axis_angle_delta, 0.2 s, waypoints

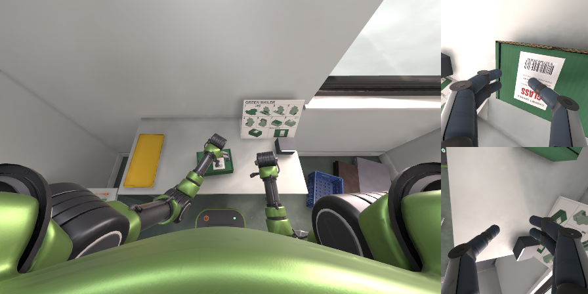R 392 -242 172, 44 -4 -90, 84 39 39, 50, tips 0 -34 146, 12 33 147, -12 33 147. L 470 -15 126, 5 -40 -91, -11 91 -41, 44, tips 0 32 146, 12 -29 146, -12 -29 146. Base. Head 0 62. Camera 99 -2 1007, 47 0 -88, 0 -100 0

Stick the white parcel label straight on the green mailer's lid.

right position: -0.2 0.0 0.1; rotation: -0.58 -0.81 -0.05 0.1; gripper: 5.0; thumb: 0.0 0.0 0.0; index: 0.0 0.0 0.0; middle: 0.0 0.0 0.0
left position: -2.6 -0.3 -0.6; rotation: -0.85 0.32 -0.41 0.2; gripper: 4.3; thumb: 0.0 -0.1 0.0; index: 0.0 -0.1 0.0; middle: 0.0 -0.1 0.0
base: 0.0 0.0 0.0
